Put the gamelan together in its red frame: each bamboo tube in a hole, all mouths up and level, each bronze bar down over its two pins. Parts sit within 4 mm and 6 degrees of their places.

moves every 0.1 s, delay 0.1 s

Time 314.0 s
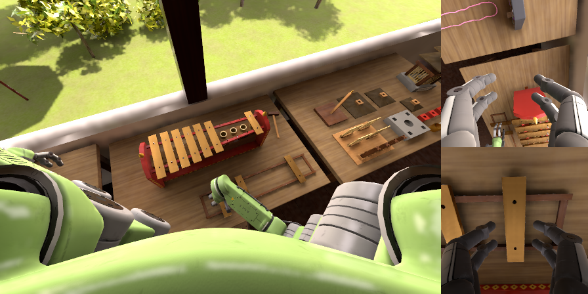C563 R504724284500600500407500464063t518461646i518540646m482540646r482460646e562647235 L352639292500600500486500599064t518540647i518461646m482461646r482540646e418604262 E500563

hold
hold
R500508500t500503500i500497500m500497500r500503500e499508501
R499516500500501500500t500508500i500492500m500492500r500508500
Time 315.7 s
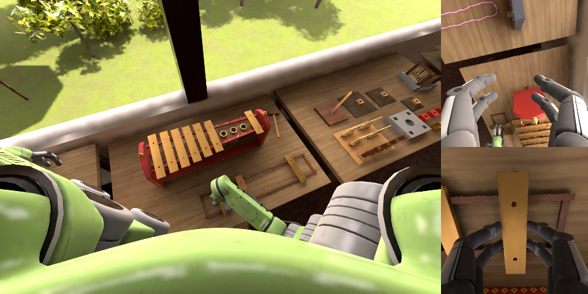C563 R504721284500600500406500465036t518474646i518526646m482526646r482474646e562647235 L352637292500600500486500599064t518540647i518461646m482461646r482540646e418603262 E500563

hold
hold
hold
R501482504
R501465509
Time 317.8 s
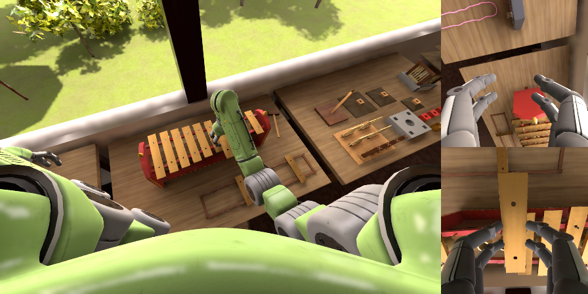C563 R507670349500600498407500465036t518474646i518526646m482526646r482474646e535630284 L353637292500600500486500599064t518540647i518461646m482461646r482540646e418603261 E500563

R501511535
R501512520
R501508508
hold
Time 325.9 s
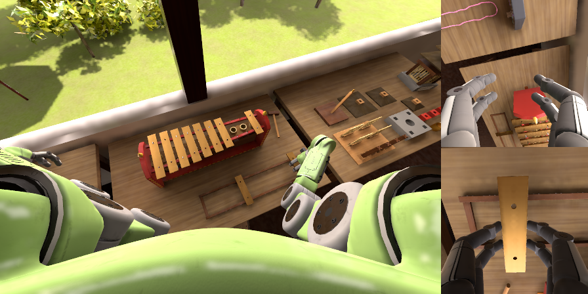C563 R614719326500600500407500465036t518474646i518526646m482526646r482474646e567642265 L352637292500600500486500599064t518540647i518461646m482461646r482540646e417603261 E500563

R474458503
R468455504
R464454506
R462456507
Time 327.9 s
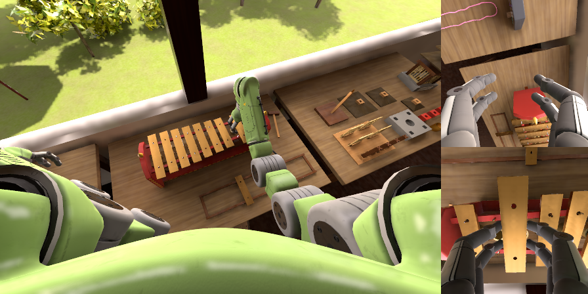C563 R524673365501600499407501464036t518474646i518526646m482526646r482474646e540628293 L352637292500600500486500599064t518540647i518461646m482461646r482540646e418603261 E500563

R494507505
hold
hold
hold
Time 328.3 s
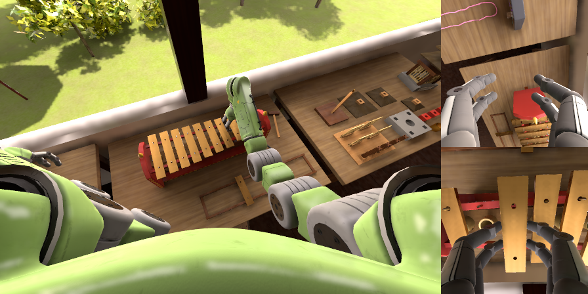C563 R521676368501600500407500464036t518474646i518526646m482526646r482474646e539628294 L353637292500600500486500599064t518540647i518461646m482461646r482540646e418603261 E500563

R501499499
hold
R501501500
R502506500
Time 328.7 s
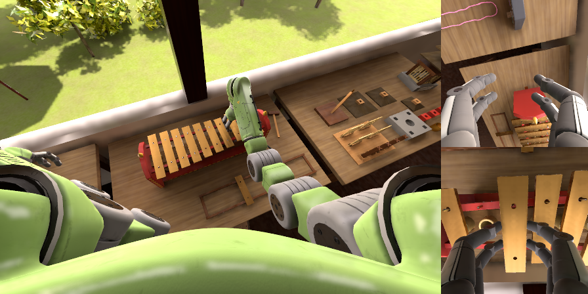C563 R521677368500600500406500465036t518474646i518526646m482526646r482474646e539628294 L352637292500600500486500599064t518540647i518461646m482461646r482540646e418603261 E500563

R502511499
R501512498
R501509498
hold
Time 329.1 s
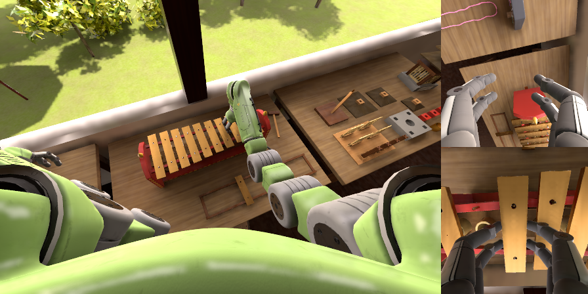C563 R521682368500600500406500465036t518474646i518526646m482526646r482474646e539629293 L352637292500600500486500599064t518540647i518461646m482461646r482540646e418603261 E500563

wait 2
R500500499t500507498i500490497m500490497r500510497
R500499499t500501500i500500501m500500501r500501500
R501497499t500499500i500501500m500501500r500499500
R500494498t500499500i500502500m500502500r500499500
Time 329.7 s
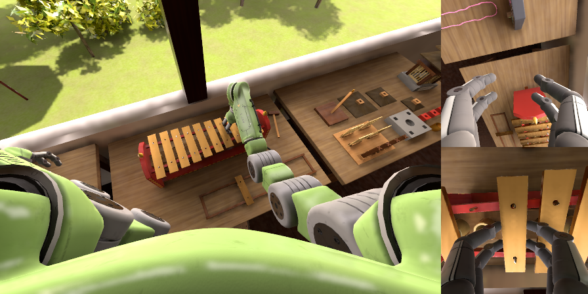C563 R521683368500600500407500464039t518472646i518527646m482527646r482472646e539629293 L352637292500600500486500599064t518540647i518461646m482461646r482540646e418603261 E500563

R500485496t500499500i500502500m500502500r500499500
R502476492t500498500i500503500m500503500r500498500
R506477479t500492500i500508500m500508500r500492500
R509482465t500490500i500510500m500510500r500490500
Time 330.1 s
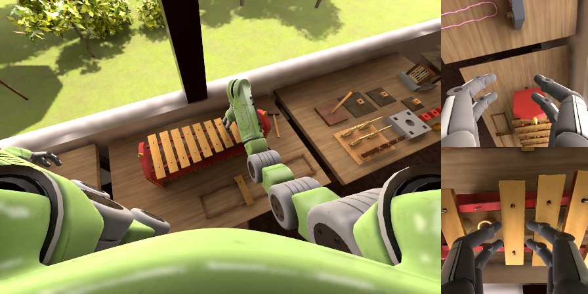C563 R522675366500600501407500464044t518470646i518530646m482530646r482470646e540630290 L352637292500600500486500599064t518540647i518461646m482461646r482540646e418603261 E500563

R511491454t500492500i500509500
R512500448i500505500m500505500r500495500
R512509447
R512516448
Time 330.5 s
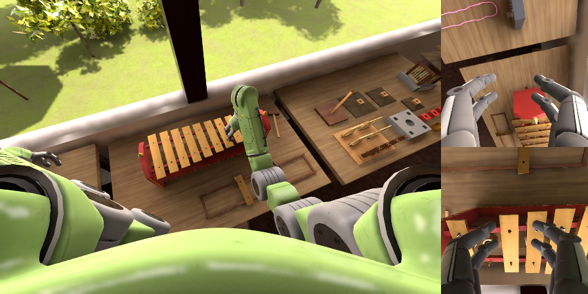C563 R525673347500600501406500465062t518461646i518539646m482539646r482461647e544637272 L352637292500600500486500599064t518540647i518461646m482461646r482540646e418603262 E500563

R512523450
R511527453
R511531456
R510534458
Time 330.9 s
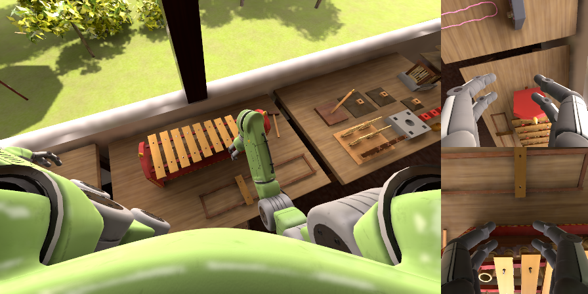C563 R530682326500600501407500464063t518460646i518539646m482539646r482460647e549644252 L352637292500600500486500599064t518540647i518461646m482461646r482540646e418603262 E500563

R509537460
R509539462
R508540463e512497460
R508541466
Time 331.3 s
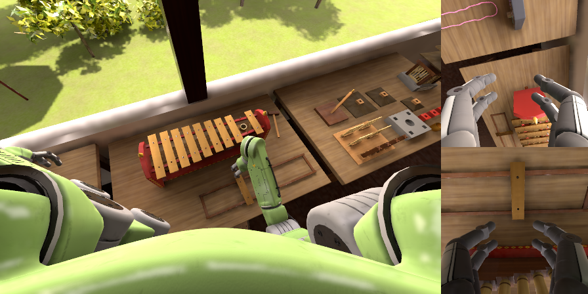C563 R533699309500600500407500464063t518460646i518539646m482539646r482460647e554645233 L352637292500600500486500599064t518540647i518461646m482461646r482540646e418603262 E500563

R507543470
R506542475
R504535485
R503526493
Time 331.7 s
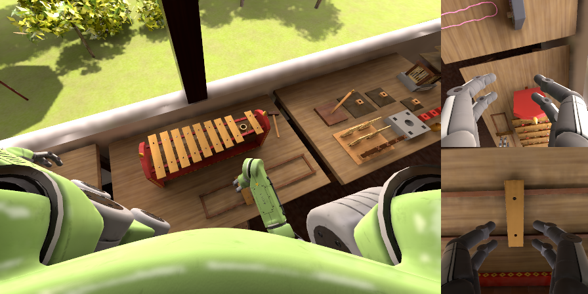C563 R535718297500600500406500465063t518460646i518539646m482539646r482460647e557645225 L352638292500600500486500599064t518540647i518461646m482461646r482540646e418603262 E500563

R501513498
R501503499
hold
hold
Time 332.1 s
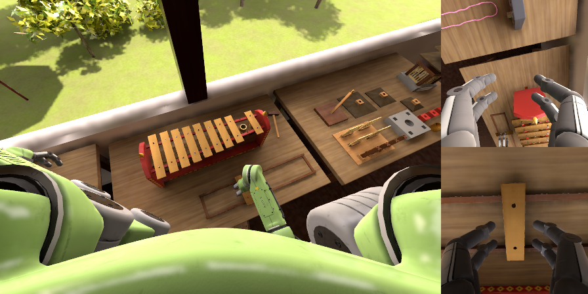C563 R535723296500600500406500465063t518460646i518539646m482539646r482460647e557645224 L352638292500600500486500599064t518540647i518461646m482461646r482540646e418603262 E500563

R501508500t500503500i500497500m500497500r500503500
R501517500t500508500i500492500m500492500r500508500
R501516499t500512500i500488500m500488500r500512500
R500510499t500512500i500488500m500488500r500512500
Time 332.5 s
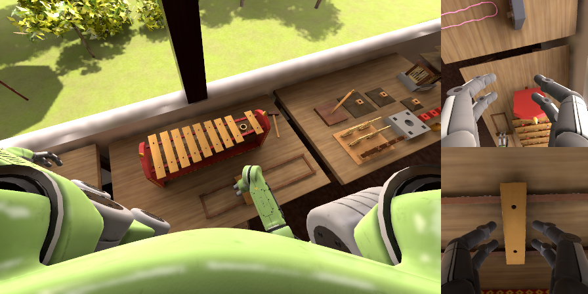C563 R535727297500600500407500464057t518464647i518537646m482537646r482463647e557645225 L352638292500600500486500599064t518540647i518461646m482461646r482540646e418603262 E500563

R500505500t500501500i500498500m500498500r500502500
Rt500505498i500492498m500492498r500508498
Rt500511496i500484495m500484495r500516495
Rt500515495i500479493m500479493r500521493
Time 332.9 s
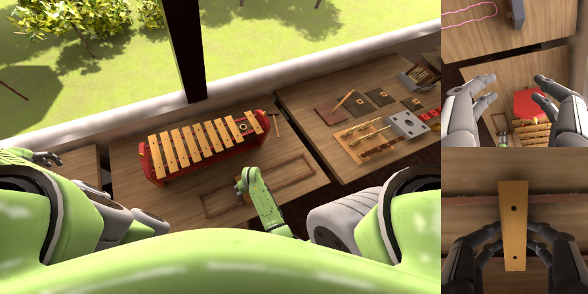C563 R535730297500600500407500464038t518473646i518527646m482527646r482473646e557645226 L352638292500600500486500599064t518540647i518461646m482461646r482540646e418603262 E500563

Rt500514496i500480494m500480494
R501498499
R501491499
R501483500
R501477500
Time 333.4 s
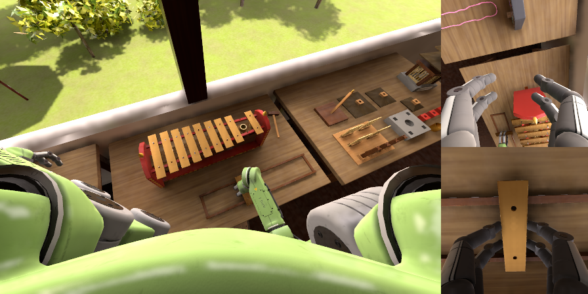C563 R535728296500600500406500465036t518474646i518526646m482526646r482474646e557645225 L352638292500600500486500599064t518540647i518461646m482461646r482540646e418603262 E500563

R500474499
R500482499
hold
hold
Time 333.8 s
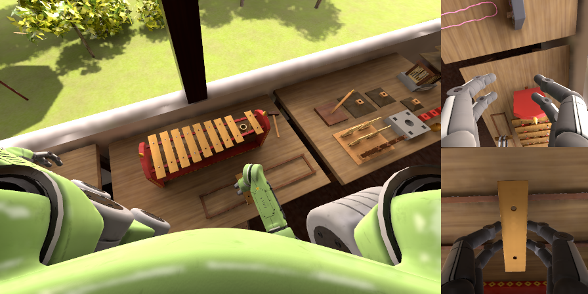C563 R535720296500600500406500465036t518474646i518526646m482526646r482474646e557645223 L352638292500600500486500599064t518540647i518461646m482461646r482540646e418603262 E500563

R501499500
hold
hold
R501499499
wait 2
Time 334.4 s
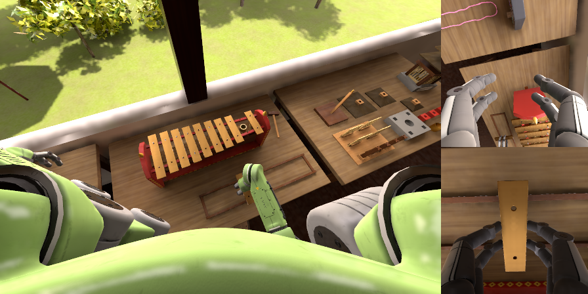C563 R535720296500600500407500465036t518474646i518526646m482526646r482474646e557645224 L352638292500600500486500599064t518540647i518461646m482461646r482540646e418603262 E500563

hold
R501483503
R501466507
R500454510
R500449512
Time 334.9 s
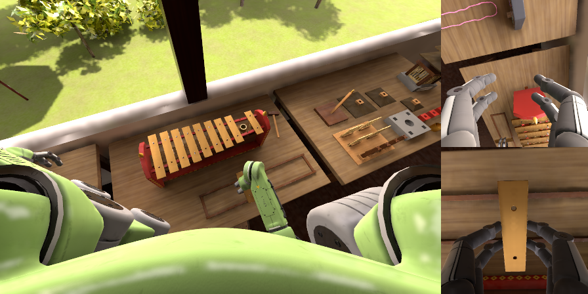C563 R535711298500600500407500464036t518474646i518526646m482526646r482474646e556644225 L352638292500600500486500599064t518540647i518461646m482461646r482540646e417603262 E500563

R500448517
R500450523
R500454530
R500460536
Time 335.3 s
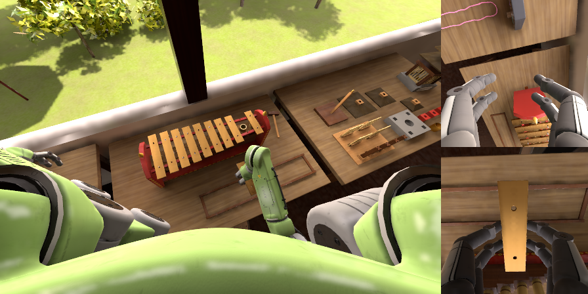C563 R535690307500600500407500464036t518474646i518526646m482526646r482474646e553644236 L352638292500600500486500599064t518540647i518461646m482461646r482540646e418603262 E500563

R500466543
R500473547
R500479550
R500484550
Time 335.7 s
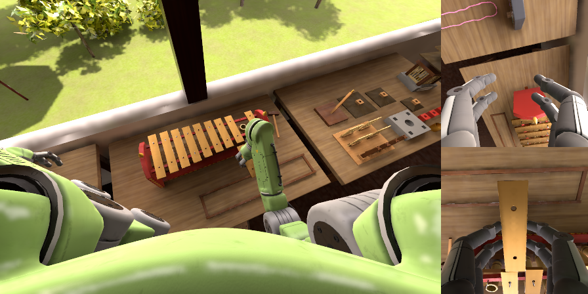C563 R535677326500600500407500464036t518474646i518526646m482526646r482473646e549640257 L352638292500600500486500599064t518540647i518461646m482461646r482540646e418603262 E500563

R500488551
R500491552
R500495553
R500498552
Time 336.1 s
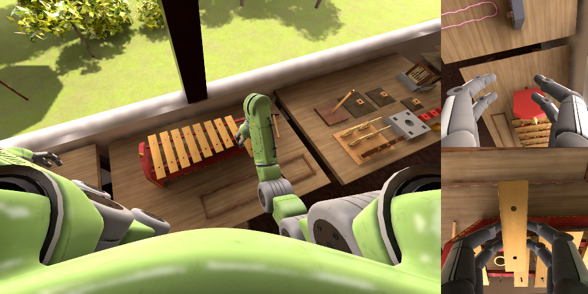C563 R535674346500600499407500464036t518474646i518526646m482526646r482473646e546636274 L352638292500600500486500599064t518540647i518461646m482461646r482540646e418603261 E500563

R500500550
R500502546
R500506533
R501508519
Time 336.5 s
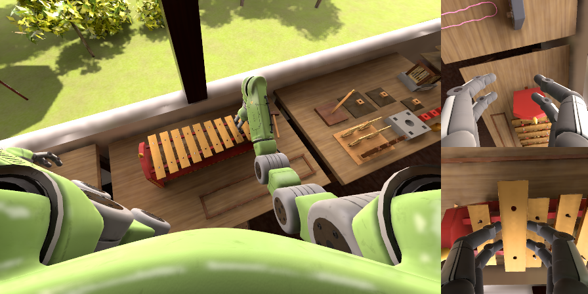C563 R535675369501600499407500464036t518474646i518526646m482526646r482473646e545627296 L352638292500600500486500599064t518540647i518461646m482461646r482540646e418603261 E500563

R501505507
hold
hold
hold
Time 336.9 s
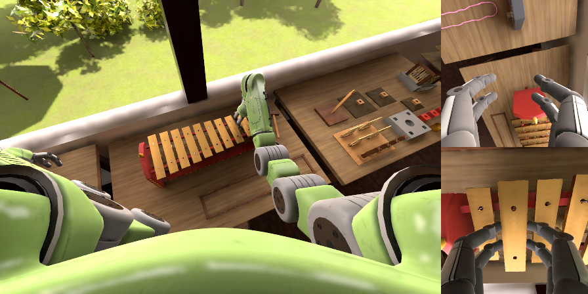C563 R535677373500600500407500464036t518474646i518526646m482526646r482473646e545626297 L352638292500600500486500599064t518540647i518461646m482461646r482540646e418603261 E500563

hold
hold
Re500490502
R501497499
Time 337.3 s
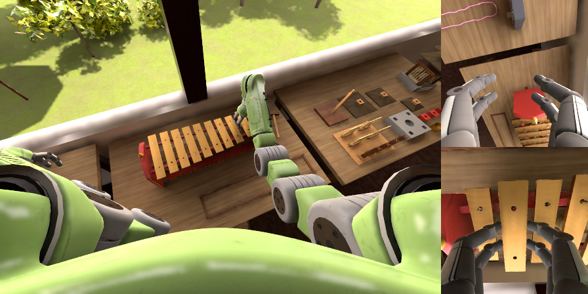C563 R535677373500600500407500464036t518474646i518526646m482526646r482473646e545627297 L352638292500600500486500599064t518540647i518461646m482461646r482540646e418603261 E500563

hold
R501497499
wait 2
R501503499
R500509499
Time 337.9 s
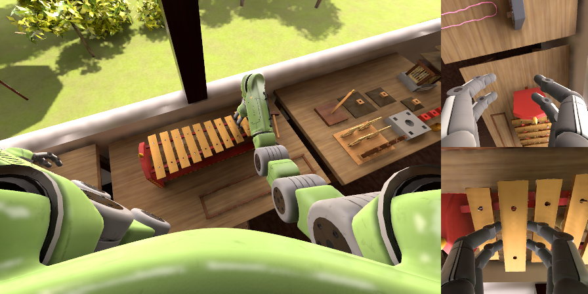C563 R535677373500600500407500464036t518474646i518526646m482526646r482473646e545627297 L352638292500600500486500599064t518540647i518461646m482461646r482540646e418603261 E500563

R501512498
R501511498
R501506498
hold
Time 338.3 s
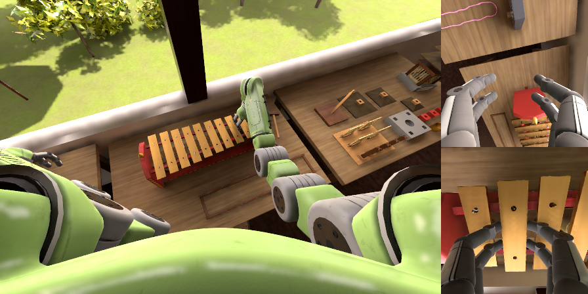C563 R535683373500600500407500464036t518473646i518526646m482526646r482473646e545627296 L352638292500600500486500599064t518540647i518461646m482461646r482540646e418603261 E500563

hold
R501500499t500507499i500490498m500490498r500510498
R501499499t500501500i500499500m500499500r500501500
R501498499t500499500i500501500m500501500r500499500
R501495498t500499500i500501500m500501500r500499500
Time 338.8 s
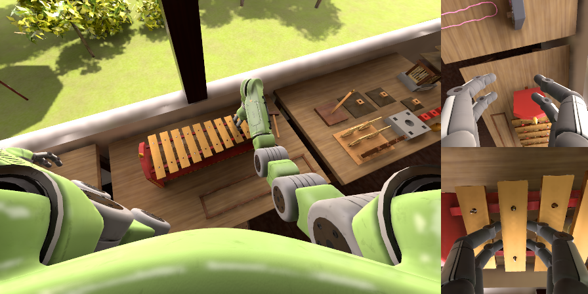C563 R535683373500600500407500464039t518472646i518527646m482527646r482473646e545627297 L352638292500600500486500599064t518540647i518461646m482461646r482540646e418603261 E500563

R501485497t500498500i500502500m500502500r500498500
R502475494t500498500i500503500m500502500r500498500
R507470484t500492500i500509500m500509500r500491500
R512471473t500491500i500511500m500511500r500490500
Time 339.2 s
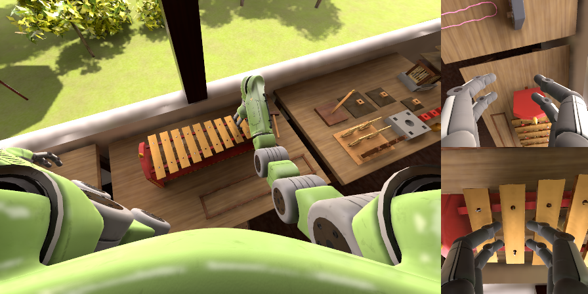C563 R536675372500600501407500464044t518469646i518530646m482529646r482470646e545628295 L352638292500600500486500599064t518540647i518461646m482461646r482540646e418603261 E500563

R516475464t500492500
R518480458r500495500
R518484455
R519486454
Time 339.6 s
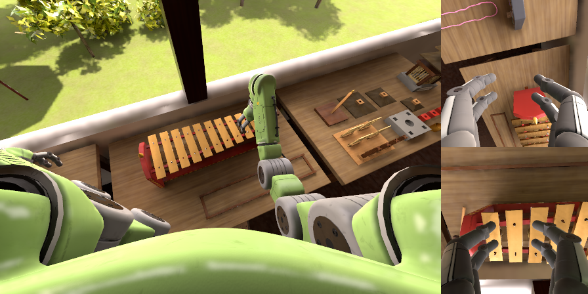C563 R542665356500600501406501465063t518460646i518539646m482539646r482461646e548630281 L352638292500600500486500599064t518540647i518461646m482461646r482540646e418603261 E500563

R518488455
R518489458
R514493467
R510497477
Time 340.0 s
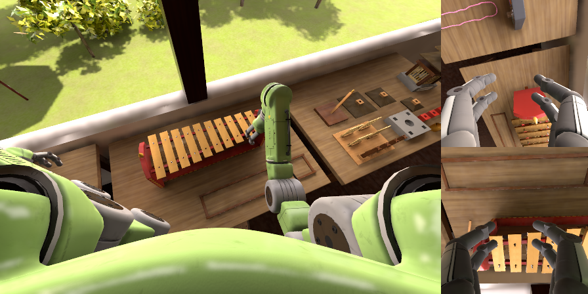C563 R549660338500600501406501465063t518460646i518539646m482539646r482460646e551626265 L352638292500600500486500599064t518540647i518461646m482461646r482540646e418603262 E500563

R506499488
hold
hold
hold
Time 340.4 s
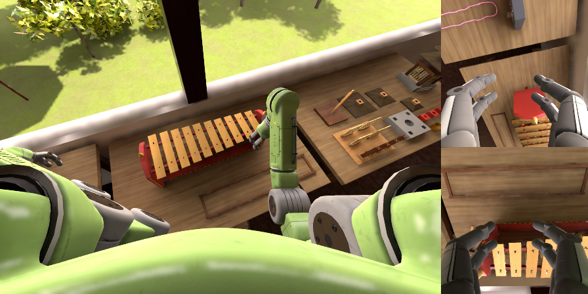C563 R551659334500600500407500465063t518460646i518539646m482539646r482460646e551625262 L352638292500600500486500599064t518540647i518461646m482461646r482540646e418603262 E500563

hold
hold
R501500498
R501500497
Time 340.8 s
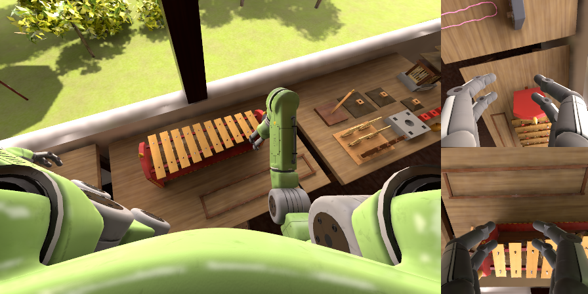C563 R551659334500600500407500464063t518460646i518539646m482539646r482460646e551625262 L352638292500600500486500599064t518540647i518461646m482461646r482540646e418603262 E500563

R501500498
hold
hold
hold
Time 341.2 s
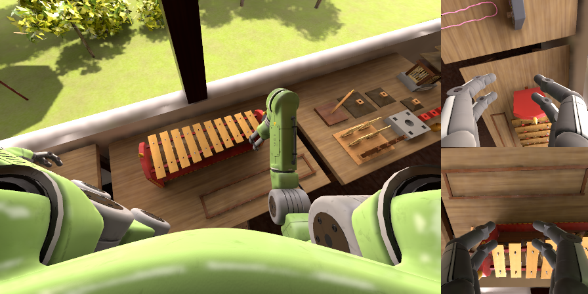C563 R550660333500600500407500464063t518460646i518539646m482539646r482460646e551625262 L352638292500600500486500599064t518540647i518461646m482461646r482540646e418603262 E500563

hold
hold
hold
hold
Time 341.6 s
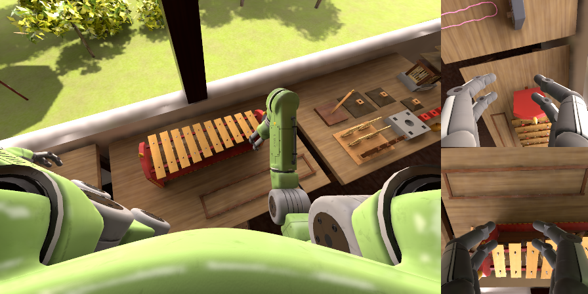C563 R550660333500600500407500465063t518460646i518539646m482539646r482460646e551625262 L352638292500600500486500599064t518540647i518461646m482461646r482540646e418603262 E500563

hold
hold
hold
hold
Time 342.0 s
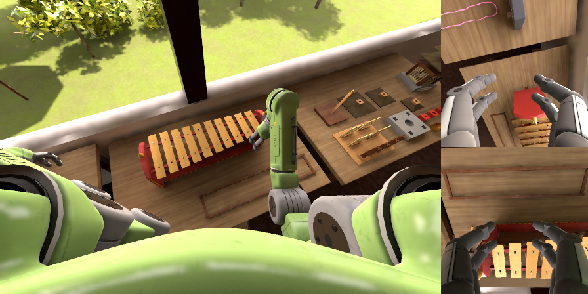C563 R550660333500600500407500465063t518460646i518539646m482539646r482460646e551625262 L352638292500600500486500599064t518540647i518461646m482461646r482540646e418603262 E500563

done
